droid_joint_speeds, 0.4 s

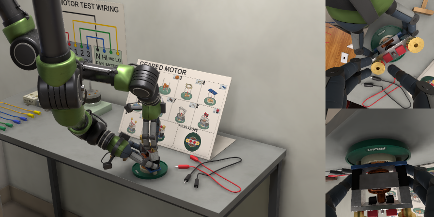R joints -53 2 54 -56 -91 14, 433 -80 46, 78 -18 -59, 22 98 0, 83, tips 0 -51 145, 12 49 146, -12 49 146. L joints -51 17 65 -39 -84 -85, 435 -115 120, -2 -2 -100, 78 63 -2, 28, tips 0 23 145, 12 -22 147, -12 -22 147. Torso joints 832. Base. Camera -417 -1299 855, 55 73 -39, 79 -61 -4

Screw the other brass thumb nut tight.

[0.00, 0.00, 0.00, 0.00, 0.00, 0.00, 0.46, 0.000, 0.000, 0.000, 0.000, 0.000, 0.000, 0.000, 0.000, 0.000, 0.15, 0.42, -0.67, 0.79, -0.74, 1.81, 0.78, 0.000, 0.000, 0.000, 0.000, 0.000, 0.000, 0.000, 0.000, 0.000, 0.000, 0.000, 0.000, 0.000]
